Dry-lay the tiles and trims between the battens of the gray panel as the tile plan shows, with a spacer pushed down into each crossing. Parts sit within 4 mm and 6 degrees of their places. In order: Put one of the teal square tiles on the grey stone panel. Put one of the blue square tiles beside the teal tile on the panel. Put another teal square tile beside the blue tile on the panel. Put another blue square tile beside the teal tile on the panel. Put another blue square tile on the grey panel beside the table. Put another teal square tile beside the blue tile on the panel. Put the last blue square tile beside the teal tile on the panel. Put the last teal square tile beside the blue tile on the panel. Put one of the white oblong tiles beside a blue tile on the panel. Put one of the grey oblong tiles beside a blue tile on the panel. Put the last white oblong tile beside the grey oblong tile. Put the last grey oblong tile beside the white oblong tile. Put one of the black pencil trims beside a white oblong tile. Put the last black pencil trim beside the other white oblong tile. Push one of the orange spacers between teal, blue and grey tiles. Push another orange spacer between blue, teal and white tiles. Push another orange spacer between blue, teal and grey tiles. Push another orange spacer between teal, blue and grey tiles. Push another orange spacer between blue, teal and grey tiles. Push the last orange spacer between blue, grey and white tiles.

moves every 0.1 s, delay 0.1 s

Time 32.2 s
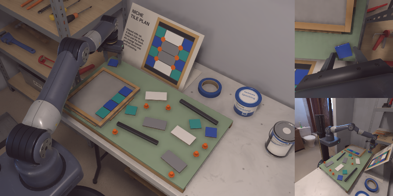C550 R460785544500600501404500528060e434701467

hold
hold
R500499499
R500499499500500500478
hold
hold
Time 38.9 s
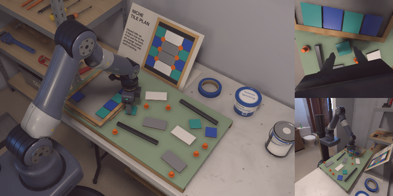C550 R484781467500600500521500598060e449656429

R500516499
R499510499
hold
hold
R500500499500500500478
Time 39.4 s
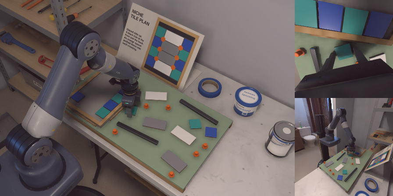C550 R484787467500600500521500598060e452660432

hold
hold
hold
hold
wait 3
R500489500
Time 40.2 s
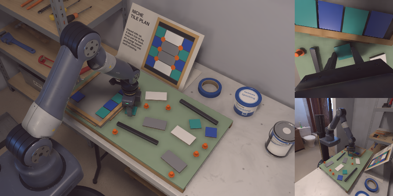C550 R484787467500600500521500598047e452660432

R499479500500499500500
R494477503500495500500
R488479506500491500500
R480481510500487500500
R473484513500483500500
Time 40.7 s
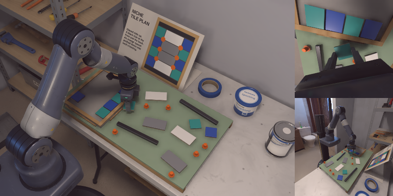C550 R482778468501600500514500599047e447655429

R470488516500482501500
R468490517500482501500
R467493517501482500500
R466496517501482500500
R466498517500482500500
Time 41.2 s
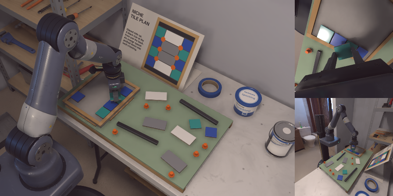C550 R466772477501600500480500598047e436650430

R466499517500483500500
R466500518500483501500
R466502518500482501500
R467505516500482500500
R468507516501482500500
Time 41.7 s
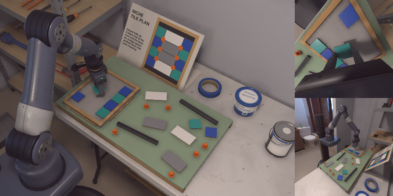C550 R447772487500600500449500586047e427651435

R473509514501482500500
R477511512500483500500
R483511508500486500500
R489511505500490501500
R495507502501494501500
